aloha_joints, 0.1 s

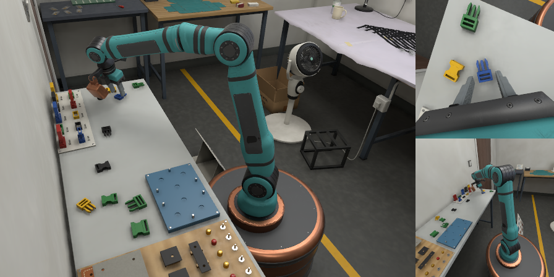R joints 67 12 94 -17 78 -74, 277 -664 885, -28 -6 -96, -20 98 0, 48. Base. Camera 1007 482 1632, -61 -51 -60, -66 75 4
[1.167, 0.207, 1.648, -0.291, 1.354, -1.296, 0.44, 0.000, 0.000, 0.000]

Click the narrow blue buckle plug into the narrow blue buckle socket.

[1.167, 0.210, 1.659, -0.291, 1.341, -1.292, 0.44, 0.000, 0.000, 0.000]
